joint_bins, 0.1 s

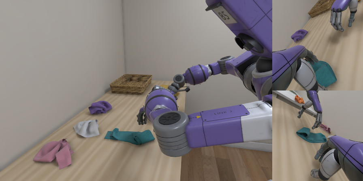R joints 79 87 -71 99 132 -36 -65, 468 -359 868, 14 15 -98, 67 71 21, 28, tips 15 25 124, 21 68 125, 4 69 125, -12 69 122. L joints 104 11 -85 93 52 -64 40, 508 -141 887, -1 1 -100, -70 71 2, 79, tips 15 -2 124, 21 -95 125, 4 -97 125, -13 -97 121. Torso joints 396. Base. Camera 354 653 1333, 25 -92 -30, -97 -26 -3

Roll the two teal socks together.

128 128 128 128 128 128 128 74 128 128 128 128 128 128 128 128 128 128 128 128 129 124 129 120 132 125 126 157 128 124 128 128 131 128 128 131 128 128 132 128 128 128 128 128
